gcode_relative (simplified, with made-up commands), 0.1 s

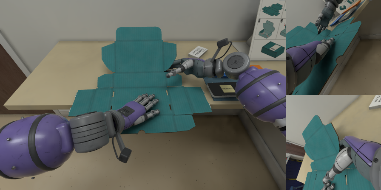R 630 -87 823, -15 96 -23, 93 6 -37, 96, tips 15 -12 123, 22 107 124, 4 107 125, -13 107 122. L 462 11 720, 20 -14 -97, -79 56 -25, 32, tips 56 -104 74, 27 -145 95, 4 -157 98, -18 -146 95. Base. Head 0 47. Camera 207 0 1143, 68 0 -73, 0 -100 0

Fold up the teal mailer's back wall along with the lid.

T1 G91 G1 X-11.7 Y-1.9 Z-1.6 A0.2 B-3.1 C1.7 S96.0
T1 M100 (index) -1.0 -0.9 0.5
T2 G91 G1 X0.0 Y0.0 Z0.0 A0.0 B0.0 C0.0 S16.5
T2 M100 (middle) 0.5 1.0 0.5
